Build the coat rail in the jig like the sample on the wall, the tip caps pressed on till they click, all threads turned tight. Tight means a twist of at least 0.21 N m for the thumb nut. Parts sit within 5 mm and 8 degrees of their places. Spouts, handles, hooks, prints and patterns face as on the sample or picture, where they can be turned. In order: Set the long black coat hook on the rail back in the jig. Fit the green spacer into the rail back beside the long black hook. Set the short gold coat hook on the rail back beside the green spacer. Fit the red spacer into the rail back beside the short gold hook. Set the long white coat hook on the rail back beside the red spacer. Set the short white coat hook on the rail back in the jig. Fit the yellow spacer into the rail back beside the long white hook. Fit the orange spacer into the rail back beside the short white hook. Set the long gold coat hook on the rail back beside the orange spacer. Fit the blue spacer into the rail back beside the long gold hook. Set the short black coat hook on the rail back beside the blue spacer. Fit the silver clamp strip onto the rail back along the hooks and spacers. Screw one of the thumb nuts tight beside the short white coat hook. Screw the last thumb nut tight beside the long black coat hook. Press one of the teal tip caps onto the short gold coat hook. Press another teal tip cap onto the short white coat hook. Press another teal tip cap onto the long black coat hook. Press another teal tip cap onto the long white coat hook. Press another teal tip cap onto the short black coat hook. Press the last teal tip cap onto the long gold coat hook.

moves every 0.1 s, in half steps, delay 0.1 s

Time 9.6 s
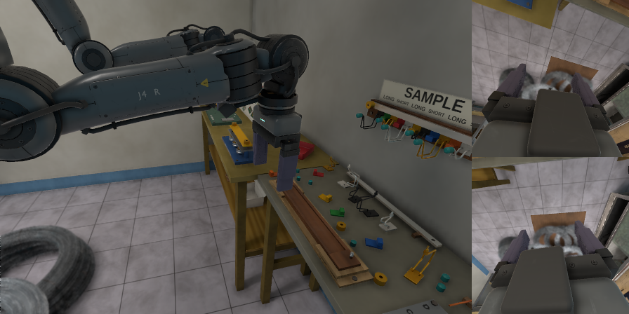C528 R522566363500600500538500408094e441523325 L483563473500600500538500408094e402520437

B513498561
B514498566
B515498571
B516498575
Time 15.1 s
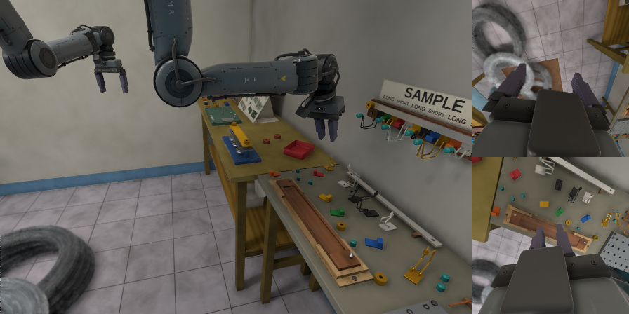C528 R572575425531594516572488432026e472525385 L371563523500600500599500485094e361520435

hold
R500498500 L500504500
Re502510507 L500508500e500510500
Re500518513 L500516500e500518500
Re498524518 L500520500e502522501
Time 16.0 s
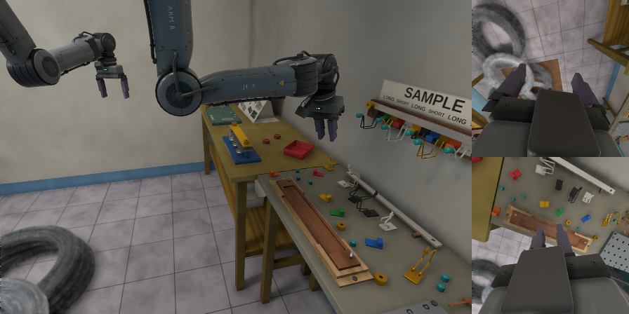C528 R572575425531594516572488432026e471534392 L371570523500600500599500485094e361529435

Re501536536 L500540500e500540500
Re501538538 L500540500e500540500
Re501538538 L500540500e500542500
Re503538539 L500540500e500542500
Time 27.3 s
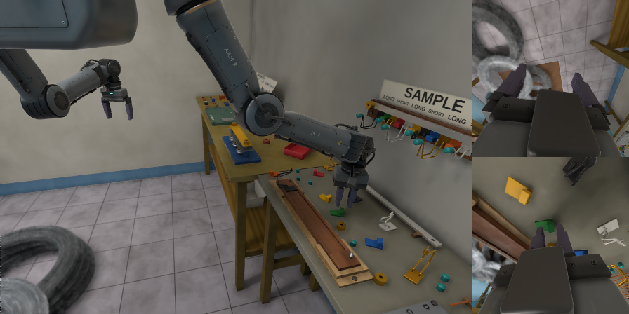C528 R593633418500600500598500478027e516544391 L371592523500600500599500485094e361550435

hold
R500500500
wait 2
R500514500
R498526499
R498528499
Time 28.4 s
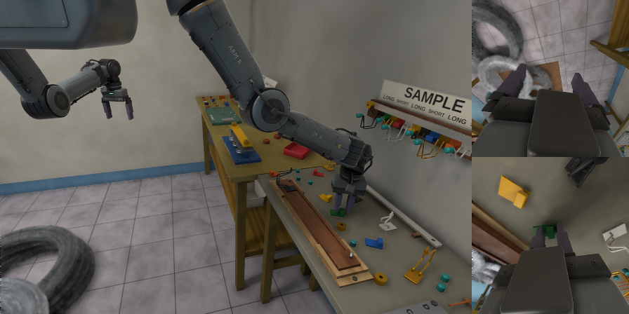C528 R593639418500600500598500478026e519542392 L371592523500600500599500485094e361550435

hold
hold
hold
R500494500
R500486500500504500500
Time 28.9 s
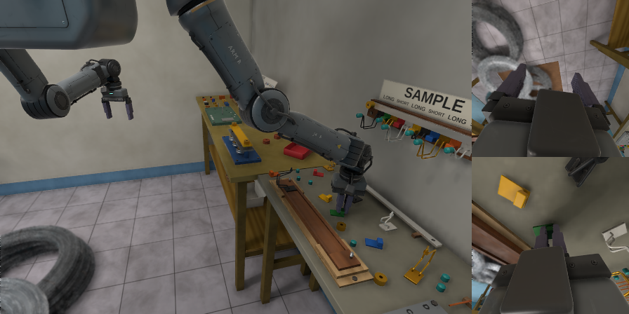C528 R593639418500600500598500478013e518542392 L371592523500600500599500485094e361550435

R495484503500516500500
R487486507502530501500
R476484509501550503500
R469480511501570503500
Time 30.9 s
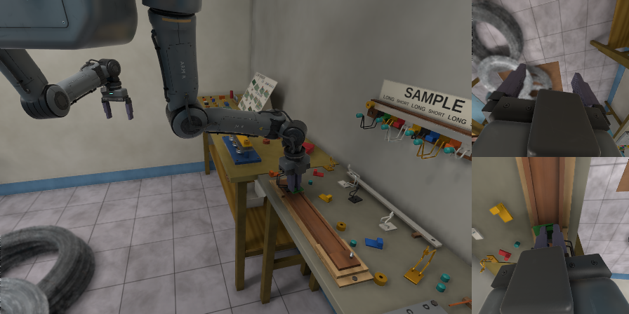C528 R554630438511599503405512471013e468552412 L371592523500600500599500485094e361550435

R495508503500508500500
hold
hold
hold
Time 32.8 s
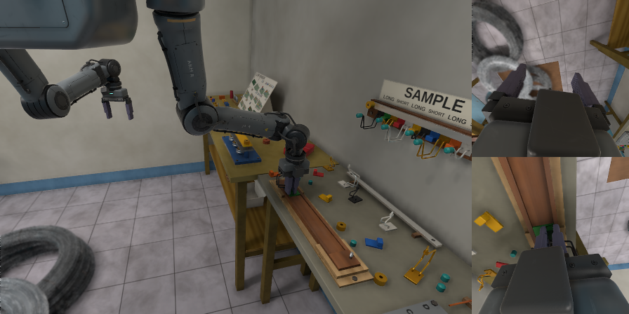C528 R553634438499600500403499476013e477552413 L371592523500600500599500485094e361550435

hold
hold
R500500500500500500513
hold
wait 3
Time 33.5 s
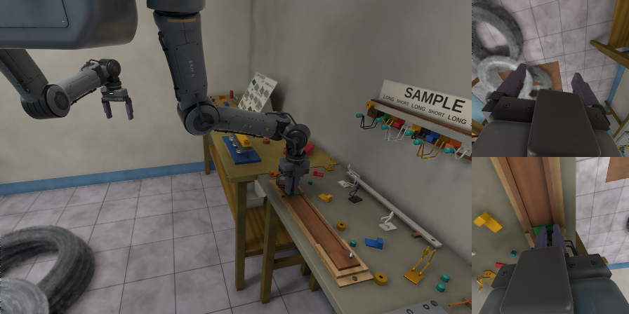C528 R553634438499600500403499476018e477552413 L371592523500600500599500485094e361550435

hold
R500496500
R500488500
R502484501
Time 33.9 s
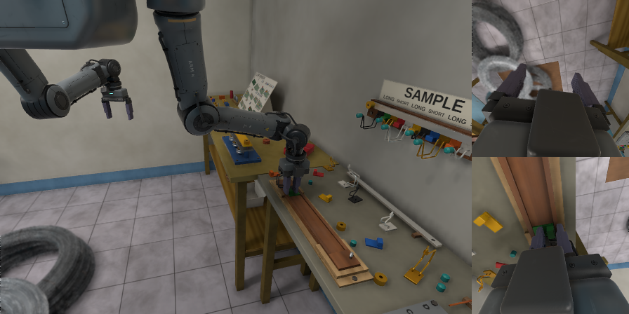C528 R553633439499600500403499476026e477552413 L371592523500600500599500485094e361550435

R502484501
R500488500
hold
hold
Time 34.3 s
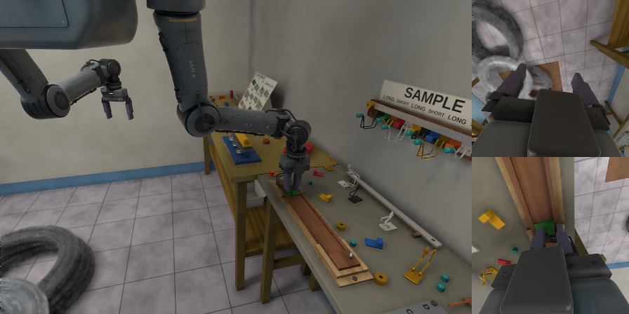C528 R553630439499600500403499476026e477552411 L371592523500600500599500485094e361550435

hold
R500498500 L500502500
Re500508500 L500506500e500508500
Re502516494 L500514500e500516500
Re505526485 L500520500e500522500
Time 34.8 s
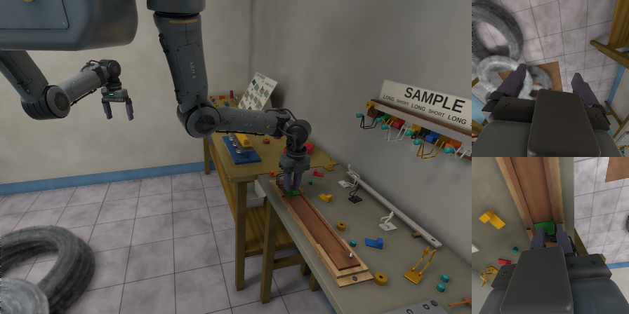C528 R553630439499600500403499476026e478554411 L371594523500600500599500485094e361552435

Re510532476 L500526500e500528500
Re513538471 L500532500e500532500
Re519542464 L500534500e500536500
R502498501e526544458 L500536500e500540500
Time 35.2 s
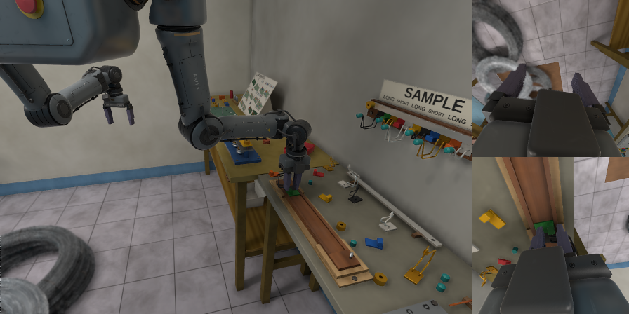C528 R553630439499600500403499476026e480562404 L371601523500600500599500485094e361558435

Re531544453 L500538500e500540500
Re534540450 L501540498e500540500
Re536538452 L500538500e502538501
Re535532456 L500534500e502536501
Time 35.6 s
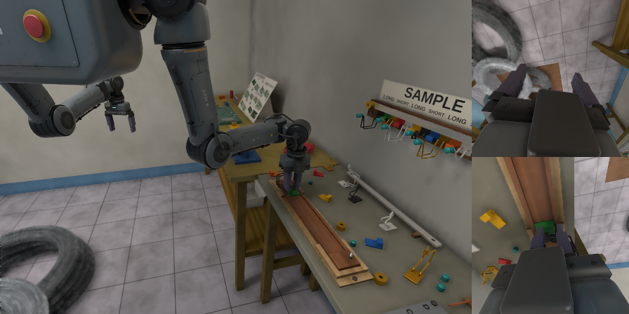C528 R553630439499600500403499476026e488571394 L371610523500600500599500485094e361567435

R500502500e530526465 L500530500e500532500
Re523522474 L500526500e500526500
Re517516480 L500520500e500520500
R500500500 L500512500e500512500
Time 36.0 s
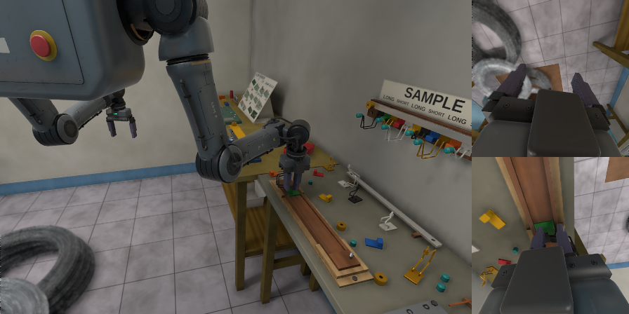C528 R553630438499600500403499476026e493576387 L371615523500600500599500485094e361573435

Le498506499
hold
L500502500
hold
hold
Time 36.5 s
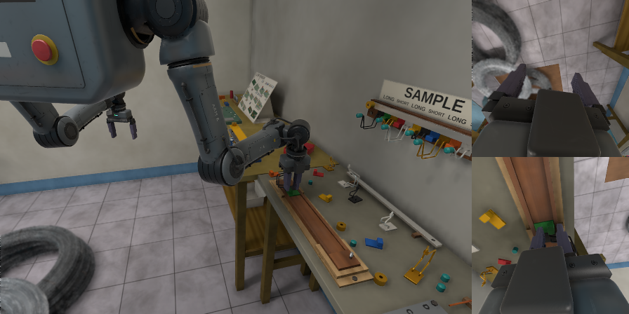C528 R553630438499600500403499476026e494576386 L371616523500600500599500485094e361574435

R507498504503492497500
R517494507506484495500e476506518
R531490516509468492500
R547486523514452488500
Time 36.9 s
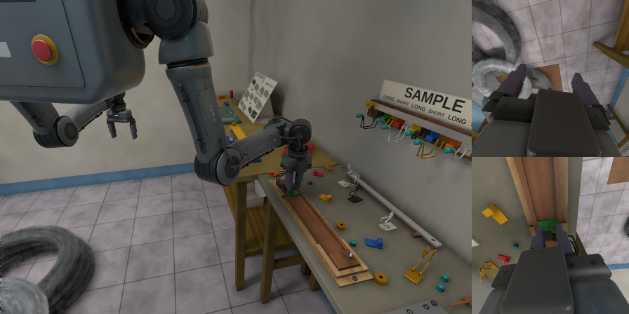C528 R557629440502600504407503463026e490577391 L371616523500600500599500485094e361574435

R560484529516440482500
R565486535514434475500
R567486542511430472500
R567486548506432473500
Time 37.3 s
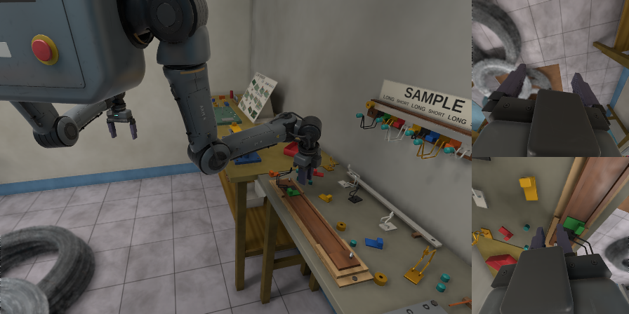C528 R570626448512597519437522425026e483576409 L371616523500600500599500485094e361574435

R566488556503434471500
R564488564499436470500
R562490571493440469500
R562490576489442469500
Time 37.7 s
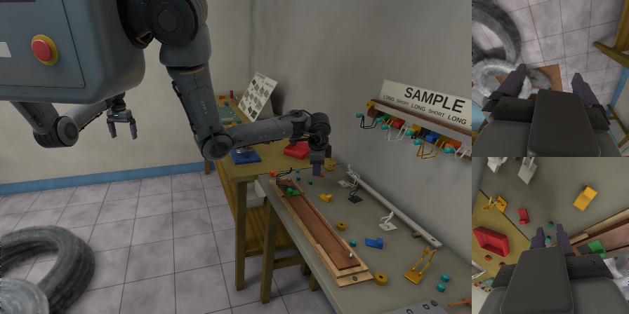C528 R584623462522594526485529406026e488572419 L371616523500600500599500485094e361574435

R559490579486444471500
R558490583486446472500
R556494584483448474500
R554494582483450474500
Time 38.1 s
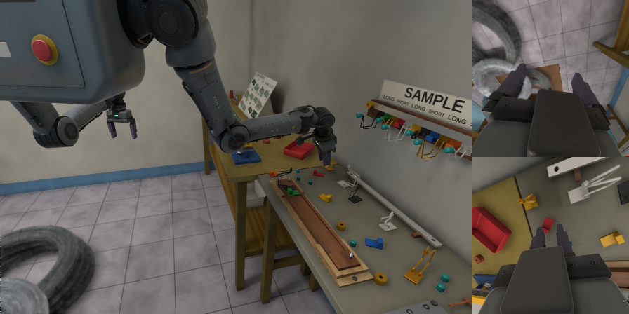C528 R597622480530592526530516406026e501567423 L371616523500600500599500485094e361574435

R548496569484458478500
R537500556486468483500
R526504537492478487500
R517504520494486492500
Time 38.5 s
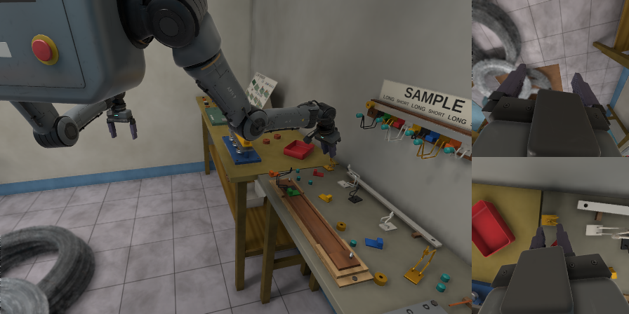C528 R605621492536590525555502416026e512560427 L371616523500600500599500485094e361574435

R508504507
hold
hold
hold
hold
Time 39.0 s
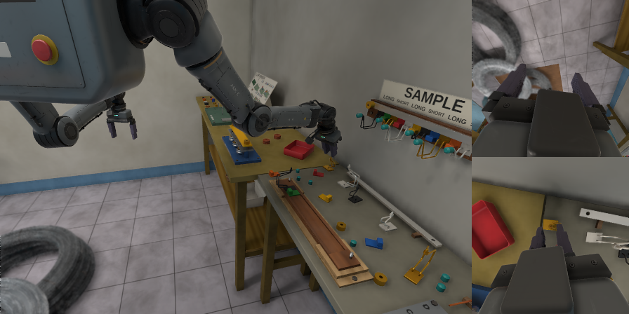C528 R606622493536590525557500418026e514559427 L371616523500600500599500485094e361574435

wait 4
R503508503
R506518506
R508522507
R510524507
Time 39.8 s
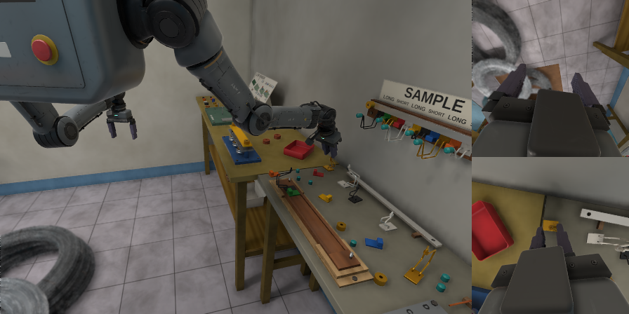C528 R607625494536590525557500418026e516557429 L371616523500600500599500485094e361574435

R508522507
R507516504500500500474
hold
hold
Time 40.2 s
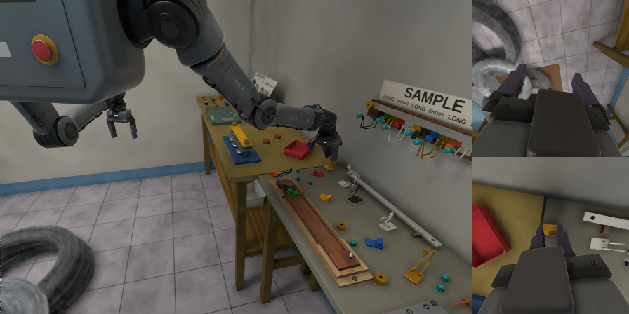C528 R609629495536590525557500418026e519554430 L371616523500600500599500485094e361574435

hold
hold
hold
hold
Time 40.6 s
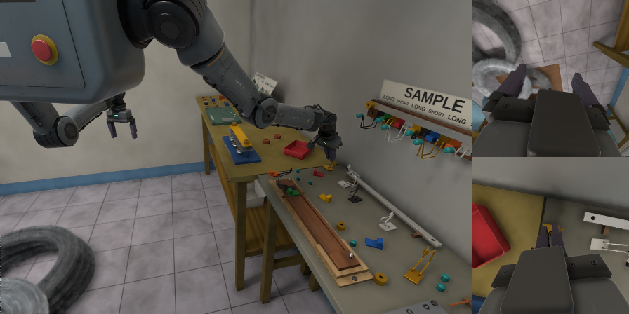C528 R609629495536590525557500418009e519554430 L371616523500600500599500485094e361574435

R500494500
R499486497
R496484486498508499500
R491484470496516499500
R482480450495528496500
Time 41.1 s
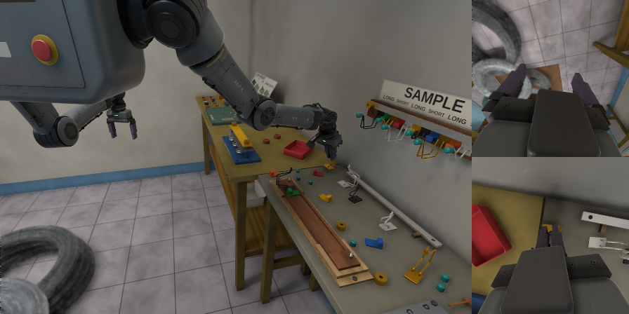C528 R608626493537590522553499415009e516557428 L371616523500600500599500485094e361574435

R477478432493538496500
R472478420494544494500
R468476415494548492500
R462474415497552491500 L500500500
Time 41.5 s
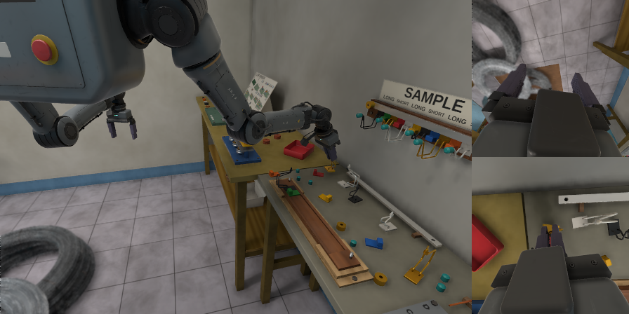C528 R603621478545589507527494404009e509567417 L371616523500600500599500485094e361574435

R454474419499552491500
R448472423502552494500
R445470426506554495500
R441470434509554497500e587462416
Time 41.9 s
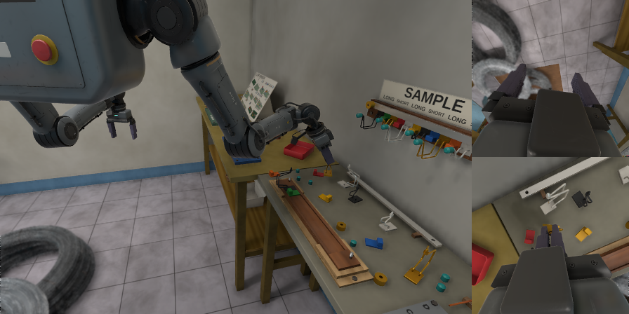C528 R592615460549586489488494401009e513568403 L371616523500600500599500485094e361574435

R435472438511554499500e619432399
R432474435511556499500e611416405
R428476436511556499500e579426420
R423482438511556499500e536454430
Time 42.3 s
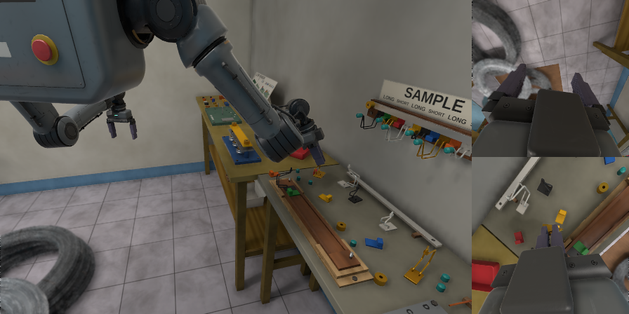C528 R577609447544587477449503414009e534553383 L371616523500600500599500485094e361574435

R424492441509556499500e491496428
R431508445508552496500e465520437
R441530453506546495500e460524454
R459548469504532495500e465524479
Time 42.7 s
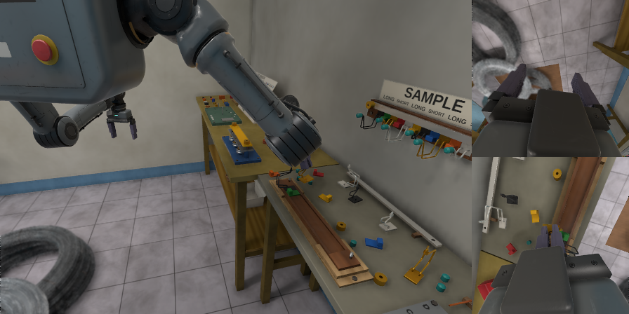C528 R561609434535588467420510441009e529555369 L371616523500600500599500485094e361574435

R478558485501518496500
R490548493501508498500
R496530499
R500514500
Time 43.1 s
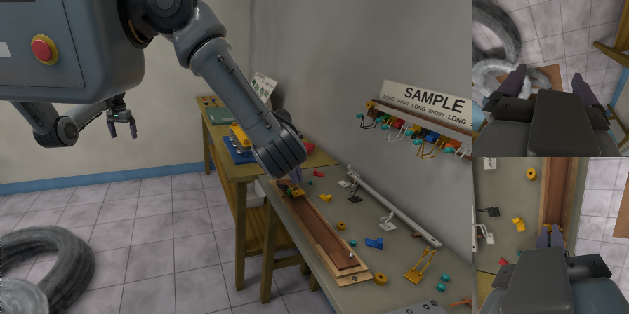C528 R556620431532588464413512452009e524559369 L371616523500600500599500485094e361574435

hold
hold
hold
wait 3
R500502500501502503500
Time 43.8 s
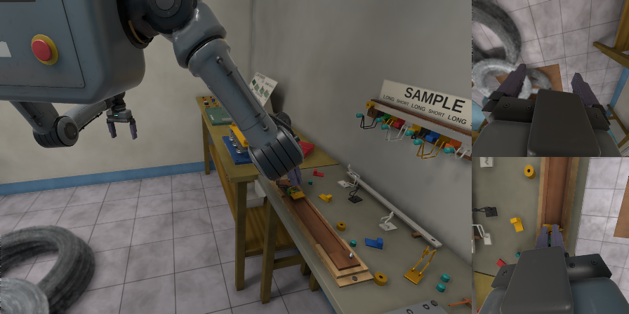C528 R556621431532588464413512452009e523560369 L371616523500600500599500485094e361574435

R500504500
R500506500
R500508500
R496506499
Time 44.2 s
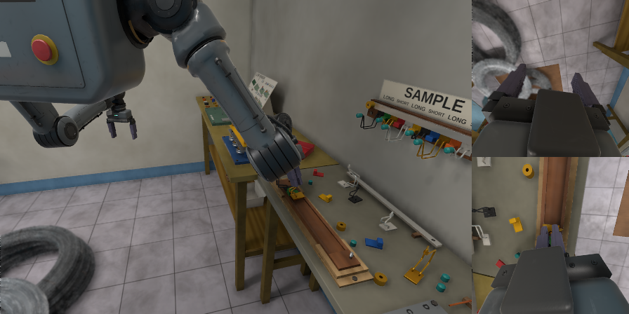C528 R556622431531588465413511452009e522561370 L371616523500600500599500485094e361574435

hold
R502504501499500510500
R508506502497500518500
R506504506495500515500
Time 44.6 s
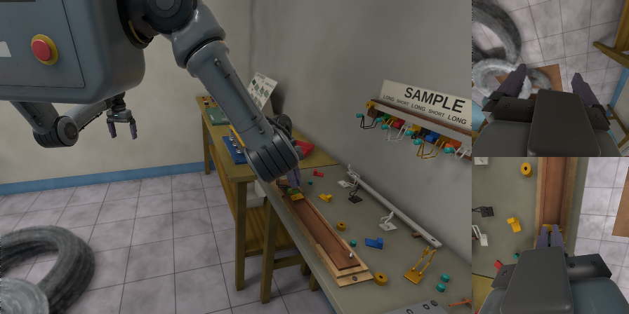C528 R556623431526590464412507452009e519563371 L371616523500600500599500485094e361574435

R505502506497500510500
R503502503500500506500
hold
hold
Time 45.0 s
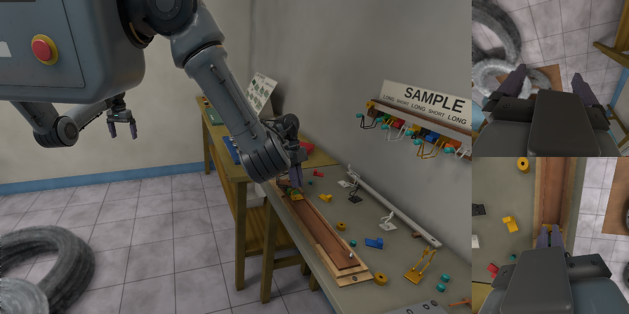C528 R557624432520591463412499452009e518565374 L371616523500600500599500485094e361574435

R498500499500500500517
hold
hold
hold
hold
